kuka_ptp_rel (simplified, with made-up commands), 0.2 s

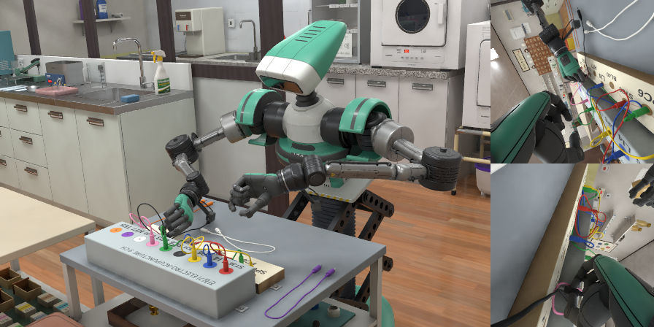R joints 73 51 -73 114 -2 -40 6, 657 -109 56, 87 -25 -43, 34 93 14, 1, tips 16 35 106, 19 56 107, 7 46 62, -10 43 56, -22 42 51. L joints 86 68 -66 114 106 -28 -98, 621 137 164, 87 -23 -43, 25 97 0, 12, tips 17 -28 106, 17 -66 108, 6 -43 74, -10 -40 66, -22 -40 59. Torso joints 112. Base. Camera 1573 1043 676, -71 -64 -28, -66 75 -5

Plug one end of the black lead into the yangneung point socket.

R: PTP_REL {A1 -0.11, A2 1.57, A3 0.25, A4 0.49, A5 0.92, A6 1.00, A7 0.01}
R: GRIP(0.0)
L: GRIP(11.7)
